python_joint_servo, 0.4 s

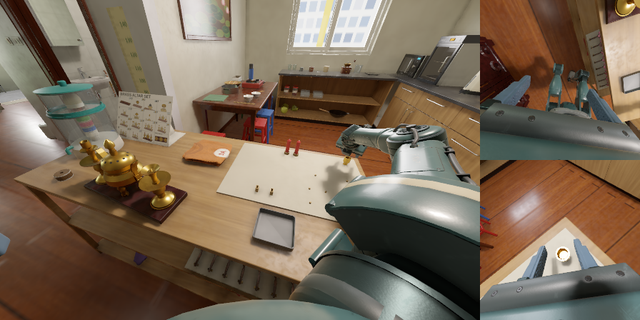R joints 84 83 -119 42 -107 39 66, 300 -892 78, 6 -69 -72, -100 -9 0, 52. L joints 108 43 -65 119 -59 114 -95, 314 160 355, 0 0 -100, 0 -100 0, 110. Torso joints 335. Base. Head -37 36. Camera 99 -53 519, 65 -49 -59, -60 -80 0
right.servo_j([1.472, 1.446, -2.070, 0.732, -1.871, 0.681, 1.156])
right.gripper.move(0.052)
left.servo_j([1.879, 0.750, -1.138, 2.068, -1.023, 1.992, -1.650])
left.gripper.move(0.110)
torso.move(0.335)
base.move(0.000, 0.000, 0.000)
head.move(-0.646, 0.629)

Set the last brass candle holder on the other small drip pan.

right.servo_j([1.301, 1.362, -2.098, 0.635, -1.727, 0.570, 1.181])
head.move(-0.644, 0.629)
